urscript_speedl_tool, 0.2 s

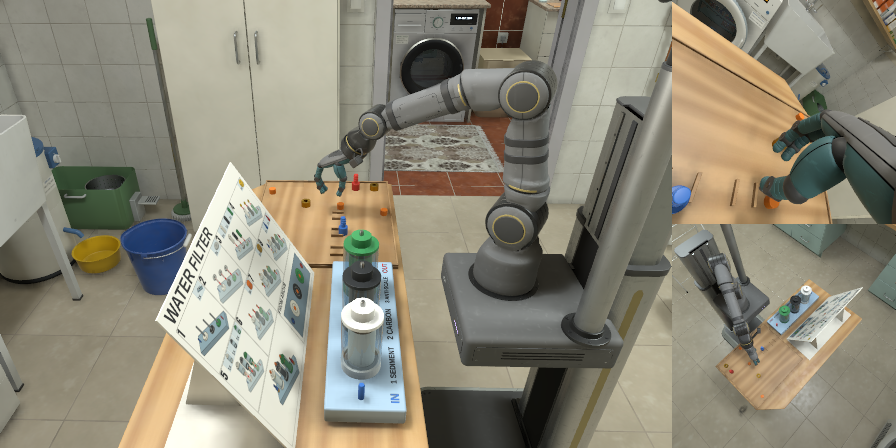R -12 597 1066, 0 100 -1, -88 0 48, 28, tips 12 19 104, 20 60 105, 5 60 105. Base. Camera 684, 0 55 84, 100 0 0

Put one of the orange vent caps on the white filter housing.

speedl(in_tool([-0.111, 0.003, 0.089, 0.00, 0.00, 0.00]), a=5)
rq_move(164)
set_thumb([0.000, 0.000, 0.000])
set_index([0.000, 0.000, 0.000])
set_middle([0.000, 0.000, 0.000])
set_base([0.000, 0.000, 0.00])
